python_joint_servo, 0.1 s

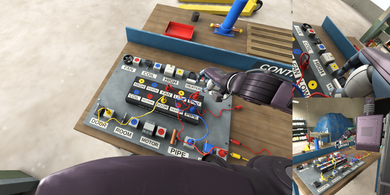R joints 47 85 -66 142 37 -48 65, 390 -206 187, 13 16 -98, 97 19 16, 16, tips 12 20 104, 12 59 106, 5 37 62, -9 33 56, -18 33 50. Torso joints 726. Base. Head 0 62. Camera 114 -3 608, 47 0 -88, 0 -100 0
arm.servo_j([0.828, 1.483, -1.146, 2.487, 0.637, -0.845, 1.140])
arm.gripper.move(0.016)
arm.move_thumb(0.012, 0.020, 0.104)
arm.move_index(0.012, 0.059, 0.106)
arm.move_middle(0.005, 0.037, 0.062)
arm.move_ring(-0.009, 0.033, 0.056)
arm.move_little(-0.018, 0.033, 0.050)
torso.move(0.726)
base.move(0.000, 0.000, 0.000)
head.move(-0.001, 1.083)

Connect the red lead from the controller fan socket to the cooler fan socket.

arm.servo_j([0.813, 1.592, -1.145, 2.499, 0.559, -0.980, 1.017])
arm.gripper.move(0.015)
arm.move_index(0.012, 0.059, 0.105)
arm.move_ring(-0.009, 0.034, 0.055)
arm.move_little(-0.018, 0.033, 0.049)
head.move(0.002, 1.082)
